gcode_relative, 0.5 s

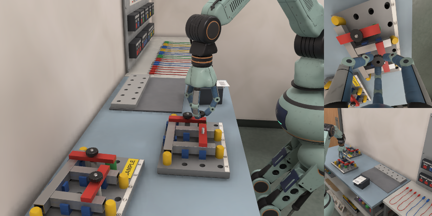R 409 369 977, -1 0 -100, -70 71 1, 26, tips 0 -21 147, 18 11 146, -19 11 147. Base. Camera 425 1221 1370, 11 -91 -41, -99 -12 0

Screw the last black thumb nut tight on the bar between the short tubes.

G91 G1 X-10.0 Y30.0 Z-9.0 A-0.2 B0.0 C5.4 S11.8
